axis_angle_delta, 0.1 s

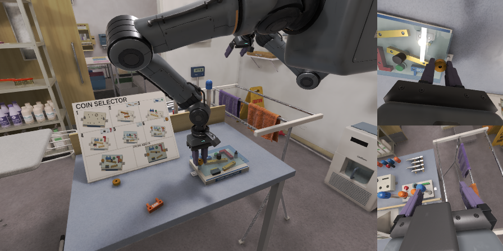R 608 -70 419, 70 0 -72, 0 -100 0, 94. L 218 339 64, 0 0 -100, -3 100 0, 28. Base. Camera -359 627 547, 83 -35 -45, -39 -92 -2

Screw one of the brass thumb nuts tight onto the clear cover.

right position: 0.0 0.0 0.0
left position: 0.0 0.0 -0.1; rotation: 0.00 0.00 -1.00 21.5; gripper: 0.0
base: 0.0 0.0 0.0
